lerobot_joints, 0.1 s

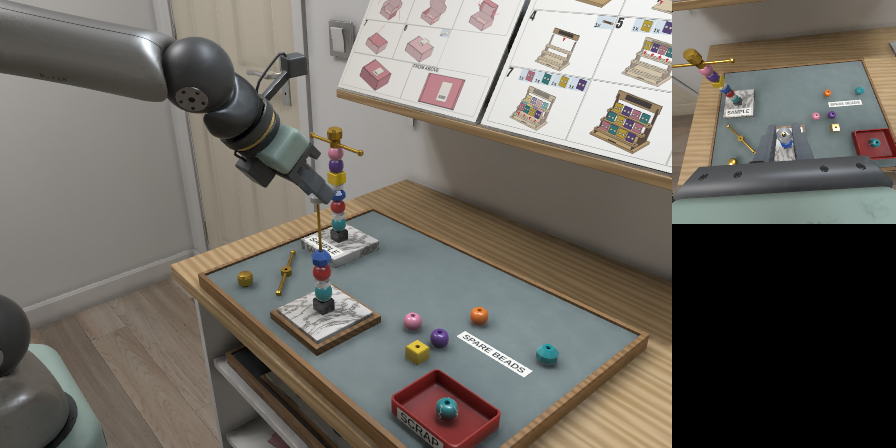R joints 9 -11 -25 115 25 43 -48, 441 -205 226, 64 -1 -77, -1 -100 0, 22. Torso joints 376. Camera 30 -779 525, 54 71 -44, 78 -62 -4
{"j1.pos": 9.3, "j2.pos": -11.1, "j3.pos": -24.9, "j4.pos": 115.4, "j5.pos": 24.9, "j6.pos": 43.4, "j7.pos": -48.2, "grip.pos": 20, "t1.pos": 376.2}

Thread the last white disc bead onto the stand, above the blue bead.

{"j1.pos": 8.2, "j2.pos": -10.0, "j3.pos": -26.6, "j4.pos": 119.8, "j5.pos": 28.4, "j6.pos": 38.8, "j7.pos": -52.9, "grip.pos": 0, "t1.pos": 376.2}
